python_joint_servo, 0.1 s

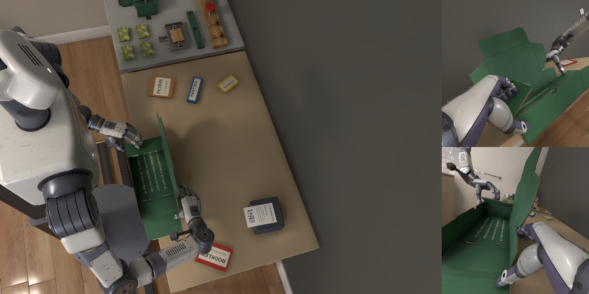R joints -1 26 -17 77 96 -75 -79, 335 -140 818, -30 50 -81, 33 85 40, 96, tips 19 -11 124, 21 103 124, 4 104 125, -13 105 122, -27 102 104. L joints -30 51 -49 110 58 29 -26, 227 120 864, 36 -50 -79, -76 32 -56, 68, tips 15 -4 124, 21 -87 125, 4 -87 125, -13 -82 122, -28 -83 109. Torso joints 865. Base. Camera 258 -514 2268, 20 34 -92, 94 -35 8
right.servo_j([-0.020, 0.459, -0.305, 1.337, 1.674, -1.314, -1.376])
right.gripper.move(0.096)
right.move_thumb(0.019, -0.011, 0.124)
right.move_index(0.021, 0.103, 0.124)
right.move_middle(0.004, 0.104, 0.125)
right.move_ring(-0.013, 0.105, 0.122)
right.move_little(-0.027, 0.102, 0.104)
left.servo_j([-0.519, 0.885, -0.848, 1.914, 1.015, 0.502, -0.450])
left.gripper.move(0.068)
left.move_thumb(0.015, -0.004, 0.124)
left.move_index(0.021, -0.087, 0.125)
left.move_middle(0.004, -0.087, 0.125)
left.move_ring(-0.013, -0.082, 0.122)
left.move_little(-0.028, -0.083, 0.109)
torso.move(0.865)
base.move(0.000, 0.000, 0.000)

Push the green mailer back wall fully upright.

right.servo_j([-0.014, 0.449, -0.302, 1.303, 1.689, -1.326, -1.421])
right.gripper.move(0.084)
right.move_thumb(0.004, -0.006, 0.123)
right.move_index(0.022, 0.099, 0.125)
right.move_ring(-0.013, 0.105, 0.121)
right.move_little(-0.028, 0.104, 0.103)
left.servo_j([-0.566, 0.849, -0.783, 1.936, 1.085, 0.442, -0.539])
left.gripper.move(0.066)
left.move_index(0.021, -0.084, 0.125)
left.move_ring(-0.013, -0.081, 0.122)
left.move_little(-0.028, -0.084, 0.109)
